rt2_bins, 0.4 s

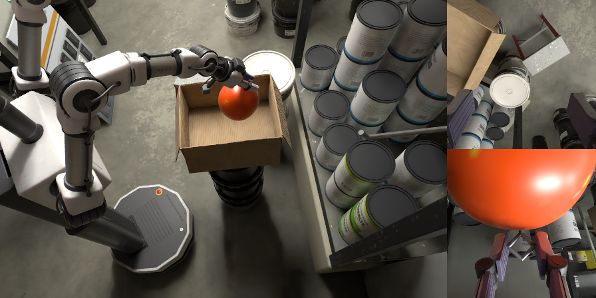R 695 -211 1366, 62 -13 -78, 28 96 7, 29. L 564 249 1576, 0 0 -100, 0 100 0, 96. Camera 350 -704 2125, 17 41 -89, 83 -55 -10

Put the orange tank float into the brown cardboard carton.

0 138 152 56 133 136 137 198 128 128 128 128 128 128 0
